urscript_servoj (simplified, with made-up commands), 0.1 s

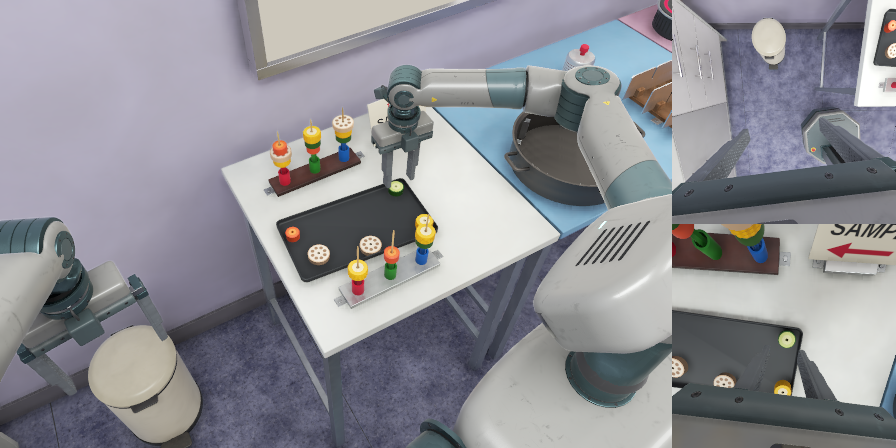R joints 86 42 -92 86 -92 86 57, 675 -285 70, -1 0 -100, -22 -97 0, 50. L joints -22 128 23 112 122 -75 33, 496 415 295, 0 0 -100, 0 -100 0, 128. Torso joints 669. Base. Camera 20 338 1014, 52 -35 -78, -59 -81 -3
right: servoj([1.5036, 0.7244, -1.6037, 1.5000, -1.6084, 1.4923, 1.0032])
right: rq_move(155)
left: servoj([-0.3777, 2.2355, 0.4022, 1.9560, 2.1290, -1.3004, 0.5690])
left: rq_move(0)
set_torso([0.669])
set_base([0.000, 0.000, 0.0000])

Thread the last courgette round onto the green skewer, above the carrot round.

right: servoj([1.4808, 0.7070, -1.6089, 1.4329, -1.6291, 1.4636, 0.9550])
left: servoj([-0.3764, 2.2346, 0.4016, 1.9572, 2.1289, -1.3009, 0.5693])
set_base([0.000, 0.000, -0.0002])
